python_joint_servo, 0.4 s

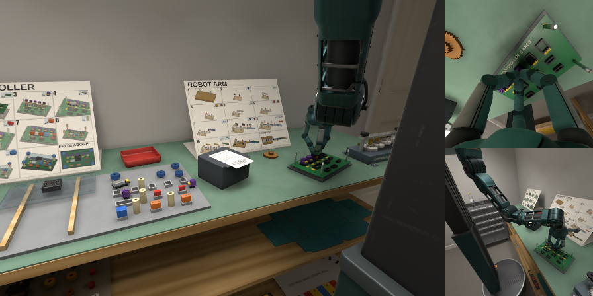R joints 57 32 70 40 -94 105, 397 -368 59, 0 1 -100, -92 -40 0, 0, tips 0 -6 151, 8 5 152, -9 5 152. Torso joints 755. Base. Camera -167 290 365, 83 -43 -36, -45 -89 3
arm.servo_j([1.003, 0.559, 1.218, 0.690, -1.638, 1.828])
arm.gripper.move(0.000)
arm.move_thumb(0.000, -0.006, 0.151)
arm.move_index(0.008, 0.005, 0.152)
arm.move_middle(-0.009, 0.005, 0.152)
torso.move(0.755)
base.move(0.000, 0.000, 0.000)

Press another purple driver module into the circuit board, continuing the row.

arm.servo_j([0.998, 0.569, 1.161, 0.690, -1.597, 1.799])
arm.move_thumb(0.000, 0.001, 0.148)
arm.move_index(-0.004, -0.002, 0.145)
arm.move_middle(0.003, -0.002, 0.145)
